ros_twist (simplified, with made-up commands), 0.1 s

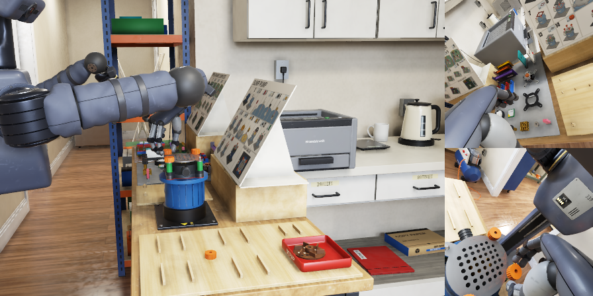R 452 -26 193, -4 0 -100, -98 -22 4, 30, tips 15 25 124, 24 69 125, 6 69 125, -10 40 66, -22 39 59. L 472 305 239, 0 0 -100, -100 0 0, 96, tips 15 12 123, 21 -106 124, 4 -106 125, -13 -107 122, -28 -104 102. Base. Camera -62 -1149 446, 52 83 -20, 85 -53 -1

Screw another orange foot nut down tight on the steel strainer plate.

right_twist: {linear: {x: -0.001, y: -0.004, z: 0.000}, angular: {x: 0.02, y: 0.01, z: 2.17}}
right_gripper: {position: 0.030}
right_thumb: {thumb_x: 0.000, thumb_y: 0.000, thumb_z: 0.000}
right_index: {index_x: 0.000, index_y: 0.000, index_z: 0.000}
right_middle: {middle_x: 0.000, middle_y: 0.000, middle_z: 0.000}
right_ring: {ring_x: 0.000, ring_y: 0.000, ring_z: 0.000}
right_little: {little_x: 0.000, little_y: 0.000, little_z: 0.000}
left_twist: {linear: {x: 0.000, y: 0.000, z: 0.000}, angular: {x: 0.00, y: 0.00, z: 0.00}}
left_gripper: {position: 0.096}
left_thumb: {thumb_x: 0.000, thumb_y: 0.000, thumb_z: 0.000}
left_index: {index_x: 0.000, index_y: 0.000, index_z: 0.000}
left_middle: {middle_x: 0.000, middle_y: 0.000, middle_z: 0.000}
left_ring: {ring_x: 0.000, ring_y: 0.000, ring_z: 0.000}
left_little: {little_x: 0.000, little_y: 0.000, little_z: 0.000}
cmd_vel: {linear: {x: 0.000, y: 0.000}, angular: {z: 0.00}}
